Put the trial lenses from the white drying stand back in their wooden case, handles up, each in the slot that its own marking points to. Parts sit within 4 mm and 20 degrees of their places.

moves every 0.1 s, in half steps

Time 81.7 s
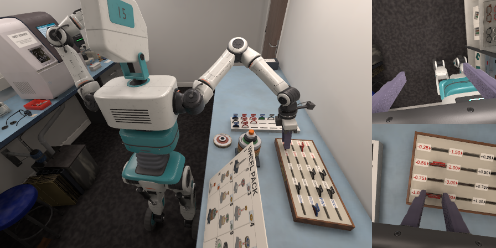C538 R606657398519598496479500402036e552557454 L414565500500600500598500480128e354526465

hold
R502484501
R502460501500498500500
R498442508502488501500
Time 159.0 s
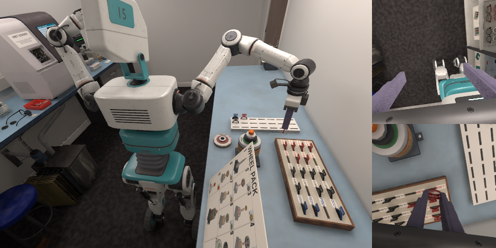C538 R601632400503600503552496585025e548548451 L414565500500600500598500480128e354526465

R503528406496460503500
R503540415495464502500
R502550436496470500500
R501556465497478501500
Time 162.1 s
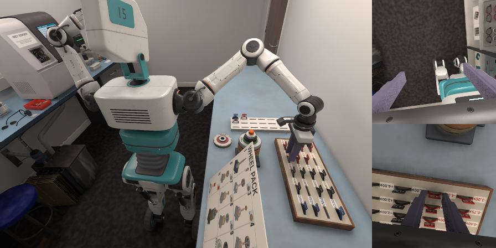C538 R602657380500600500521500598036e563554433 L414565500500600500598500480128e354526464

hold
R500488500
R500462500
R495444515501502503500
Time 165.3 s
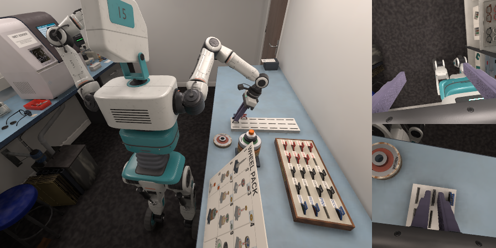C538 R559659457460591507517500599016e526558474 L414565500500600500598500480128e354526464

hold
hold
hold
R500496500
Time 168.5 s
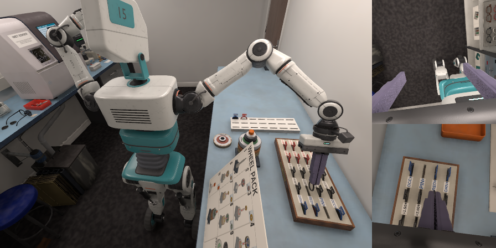C538 R603648340491591460402499521002e565551417 L414565500500600500598500480128e354526464

R500524500
R499508502
hold
hold
hold
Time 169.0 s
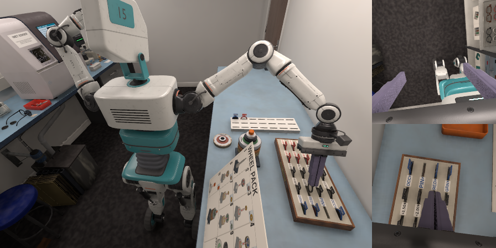C538 R603650340491591460402500521002e565553417 L414565500500600500598500480128e354526464

R500504500500498500500
R500508500
R500512500
R500512500
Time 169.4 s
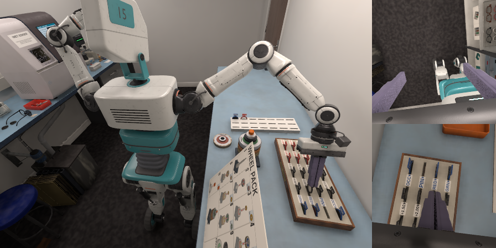C538 R603652340491591460402500520002e566553417 L414565500500600500598500480128e354526464

R502510501
R500510500
R500512500
R500512500
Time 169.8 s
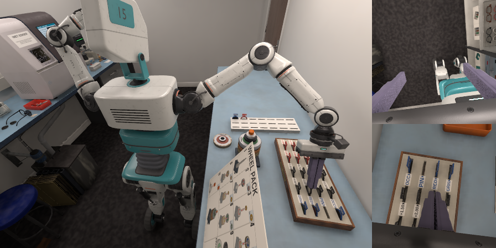C538 R603654340491591460402500520002e566554416 L414565500500600500598500480128e354526464

R500512500
R500510500
R500510500
R500510500
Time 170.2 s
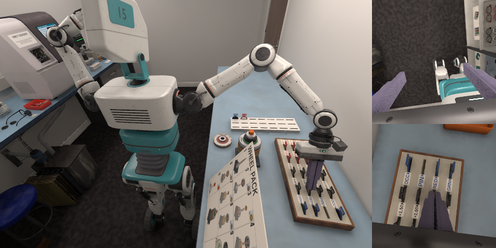C538 R603657340491591460402500520002e567555416 L414565500500600500598500480128e354526464

hold
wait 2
R500500500500500500514
hold
hold
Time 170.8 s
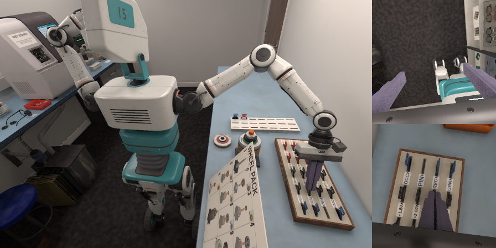C538 R603657340491591460402500520003e567556416 L414565500500600500598500480128e354526464

hold
hold
hold
R502490501
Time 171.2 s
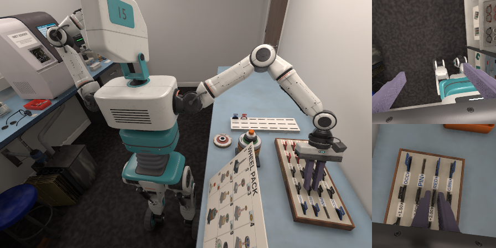C538 R603657340491591460402500520016e567556416 L414565500500600500598500480128e354526464

R501464503
R497444514
R495440542504500500500
R494452573505500503520
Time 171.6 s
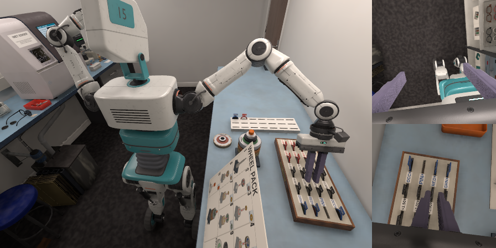C538 R602647344492592461402500520016e563550420 L414565500500600500598500480128e354526464

R490474593505502503500
R488490603507502503500
R483496608509500504500
R482496607512500503500
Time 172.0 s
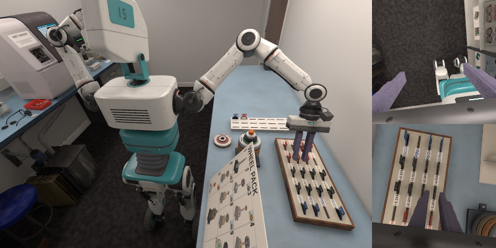C538 R600643367490593466402497521033e556544432 L414565500500600500598500480128e354526464

R479494608513502504500
R477494607515502505500
R475494606518500504500
R473494607519500502500
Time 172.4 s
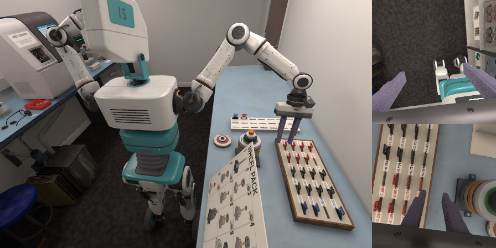C538 R594642390487596476402492520036e547539440 L414565500500600500598500480128e354526464

R470498608520502501500
R470504608521502502500
R471508606522500500500
R471512606521500497500
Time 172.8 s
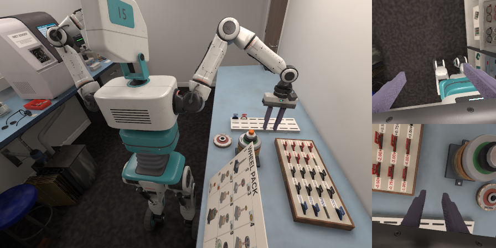C538 R588642414487599491403489519036e538534444 L414565500500600500598500480128e354526464

R469512605521502494500
R471508606521502494500
R471504606520500492500
R472502604518498491500
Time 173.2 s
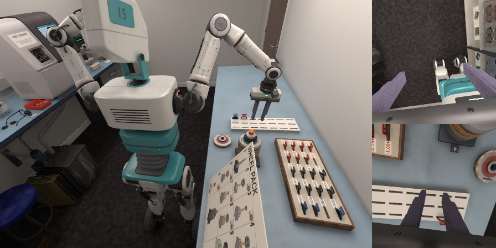C538 R581644438492600505402491518036e528530446 L414565500500600500598500480128e354526464

R474500603516498490500
R477504598514500489500
R480514583512500490500
R485526564509498491500
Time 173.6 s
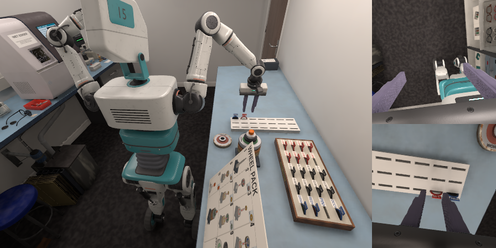C538 R575646459500599515401497517036e519529450 L414565500500600500598500480128e354526464

R492534539507498495500
R496532518506500496500e515506501
R497518505
hold
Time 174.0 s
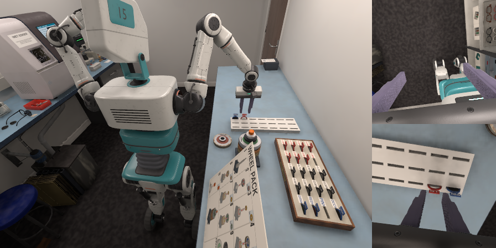C538 R574652465503598519401500517036e521530451 L414565500500600500598500480128e354526464

hold
hold
R502516501
R501532503
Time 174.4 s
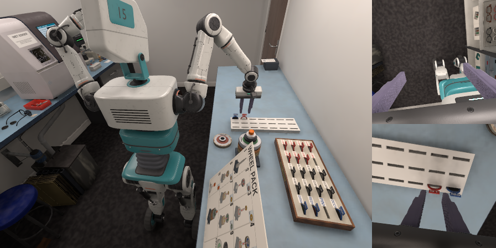C538 R574653465503598519401500516036e522530450 L414565500500600500598500480128e354526464

R501532503
R500522500500500500464
hold
R501502498
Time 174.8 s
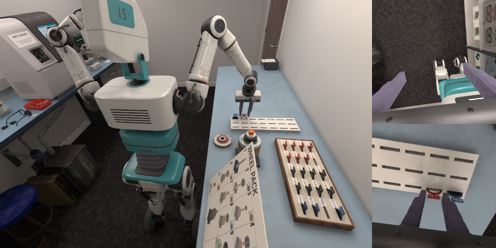C538 R574658465503598519401500517036e526532451 L414565500500600500598500480128e354526464

hold
hold
hold
R500496500
R500476500
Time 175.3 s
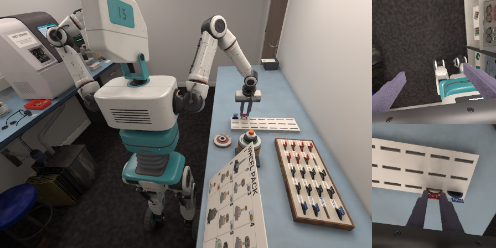C538 R574658465503598519401500517025e526532451 L414565500500600500598500480128e354526464

R500450500
R502428496500506500500
R508418488502514501500
R524426465503522504500
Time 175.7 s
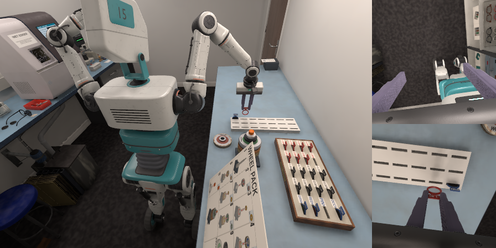C538 R575643464504598519402500522025e515528449 L414565500500600500598500480128e354526464

R542442440503530504500
R555462424503538504500
R560476418502540501500
R560484413499542497500
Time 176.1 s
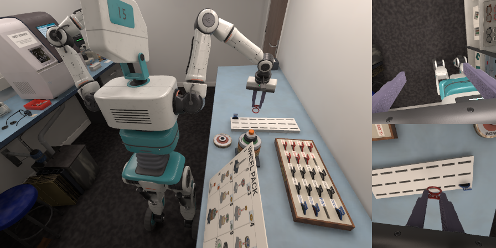C538 R586634448507598521412497547025e519526445 L414565500500600500598500480128e354526464

R558488413497544496500
R557492410495546496500
R556496407492548494500
R555500404490548493500
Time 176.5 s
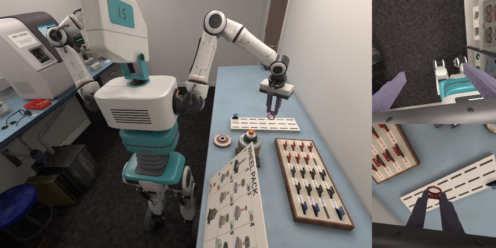C538 R599632428516598514434501575025e527528443 L414565500500600500598500480128e354526464

R553504404490548493500
R551508405491548496500
R550512406492546498500
R550512406496546500500
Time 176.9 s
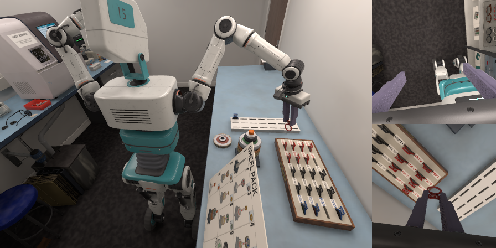C538 R610633407521598500465507593025e539535444 L414565500500600500598500480128e354526464

R549510408500544500500
R549510408503542499500
R550512411504540500500
R549520417506538501500
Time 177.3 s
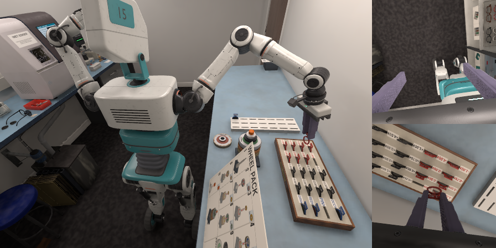C538 R621636386519598495497505600025e554544435 L414565500500600500598500480128e354526464

R545532426507534499500
R530544448506528496500
R516552472504520497500
R507548490501510498500
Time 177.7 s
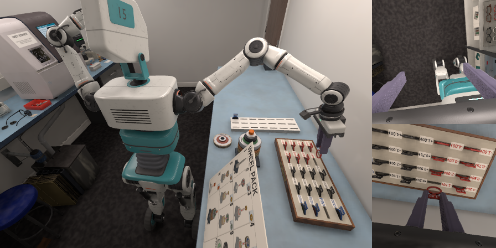C538 R628645374518598496519500598025e564553425 L414565500500600500598500480128e354526464

R503538499
R499522502
hold
R500500500
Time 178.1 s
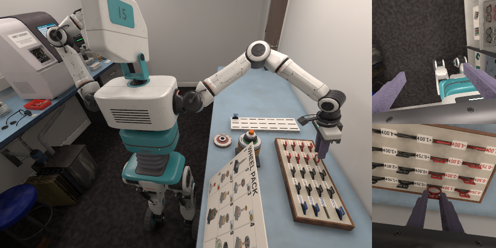C538 R629650374519598496521500598025e565555424 L414565500500600500598500480128e354526464

hold
hold
R498502499
R499506497
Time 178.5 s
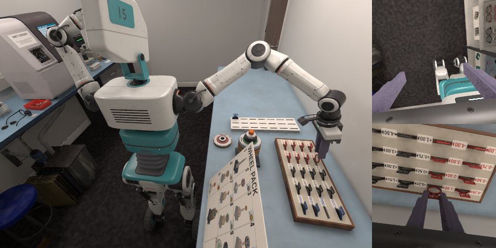C538 R629651374518598496521500598025e565555424 L414565500500600500598500480128e354526464

R501508498
R500510500
R500512500
R500512500
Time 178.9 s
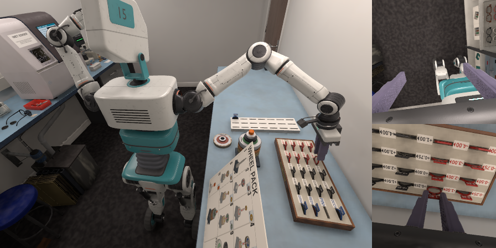C538 R629653374518598496521500598025e566556424 L414565500500600500598500480128e354526464

R502510501
R500510500
R500510500
R500512500
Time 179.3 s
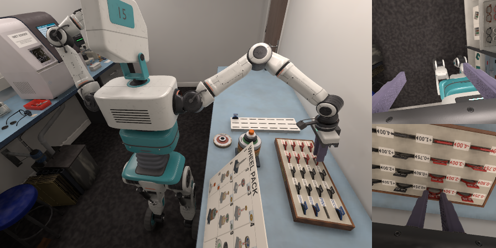C538 R629655374518598496520500598025e566556423 L414565500500600500598500480128e354526464

R500512500
R500510500
hold
hold
hold
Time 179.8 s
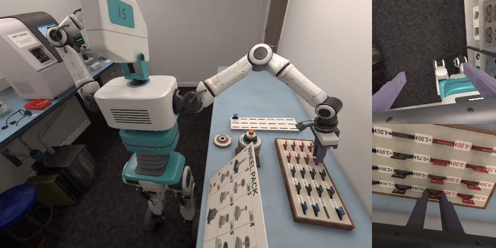C538 R629657374519598496521500598025e567557423 L414565500500600500598500480128e354526464

R500500500500500500511
hold
hold
hold
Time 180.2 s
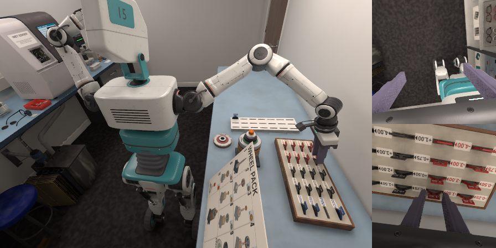C538 R629657374519598496521500598036e567557423 L414565500500600500598500480128e354526464

R500490500
R500464500
R492446512502502501500
R469446536504502506500
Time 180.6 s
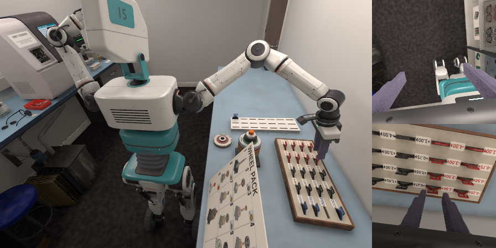C538 R627649376518598497521499598036e565554425 L414565500500600500598500480128e354526464

R449458560506502510480
R439482575506502512500
R433500583507502512500
R433506588509502513500
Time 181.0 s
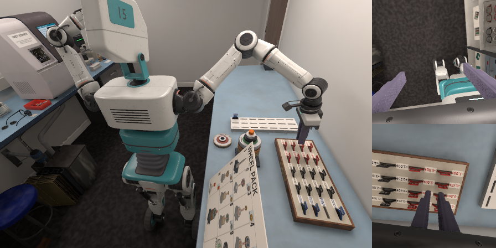C538 R613645393510600501523496597016e557547436 L414565500500600500598500480128e354526464

R435504588509502513500
R436500591511502514500
R436496591511500514500
R438496592511498514500e455480534
